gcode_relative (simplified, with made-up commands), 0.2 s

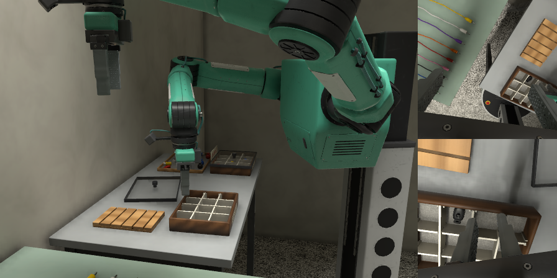R 484 86 68, 0 0 -100, 4 -100 0, 25. L 623 343 374, 0 0 -100, 0 -100 0, 110. Camera 507 1000 419, -10 -97 -22, -99 10 -1

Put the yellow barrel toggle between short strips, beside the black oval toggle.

T1 G91 G1 X5.4 Y-49.5 Z3.4 A0.1 B0.0 C19.4 S24.6
T2 G91 G1 X-0.1 Y0.1 Z0.0
